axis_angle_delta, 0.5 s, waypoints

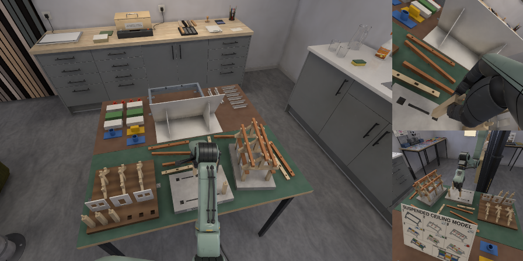R 453 417 135, 1 2 -100, 62 79 2, 2, tips 20 40 149, 23 69 150, 8 54 76, -14 52 67. Base. Head 44 45. Camera 89 57 863, 50 49 -71, 70 -71 0

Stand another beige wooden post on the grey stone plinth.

position: 1.2 -0.2 -1.9; rotation: 0.67 -0.74 -0.10 0.5; gripper: 0.1; thumb: 0.2 1.5 -0.4; index: 0.2 -1.5 -0.5; middle: 0.0 0.0 0.0; ring: 0.0 0.0 0.0
base: 0.0 0.0 0.0
